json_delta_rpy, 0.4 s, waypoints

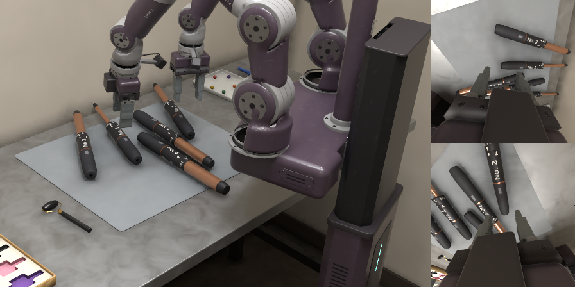R 409 -105 972, 0 0 -100, -64 -77 0, 51. L 428 170 1021, 13 -11 -99, 76 -63 17, 56. Base. Camera -467 1422 1814, 40 -78 -49, -87 -49 7

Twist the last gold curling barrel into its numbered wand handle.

{"right": {"position": {"x": 2.1, "y": 0.2, "z": 6.4}, "rotation": {"roll": -0.5, "pitch": 0.4, "yaw": 0.0}}, "left": {"position": {"x": 1.4, "y": 0.0, "z": -0.5}}, "base": {"forward": 0.0, "left": -0.1, "turn_left": 0.0}}
